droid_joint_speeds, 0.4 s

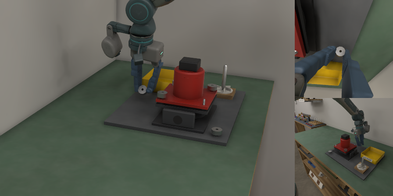R joints -11 60 67 -17 49 99, 749 90 53, 13 -19 -97, 97 24 9, 23. Torso joints 256. Camera 40 1086 488, 53 -77 -36, -82 -58 4

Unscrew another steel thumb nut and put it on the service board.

[0.32, 0.06, -0.13, 1.16, 0.15, -0.99, 0.99, 0.000]
